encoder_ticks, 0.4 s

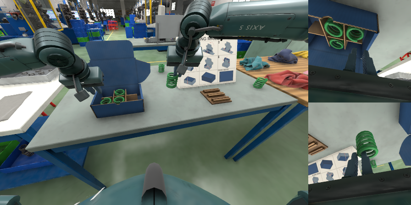R joints 124 29 -105 99 -89 77 -109, 530 -101 170, 50 -1 -87, 4 100 1, 10. L joints 112 57 -94 122 78 -89 75, 467 238 124, 50 10 -86, -19 98 1, 16. Torso joints 243. Base. Head 0 40. Camera 114 0 360, 76 0 -65, 0 -100 0
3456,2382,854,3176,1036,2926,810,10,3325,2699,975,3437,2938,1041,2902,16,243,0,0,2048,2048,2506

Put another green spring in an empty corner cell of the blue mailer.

3427,2204,904,3101,1040,2914,836,0,3325,2700,975,3437,2939,1041,2901,16,243,0,0,2048,2049,2506
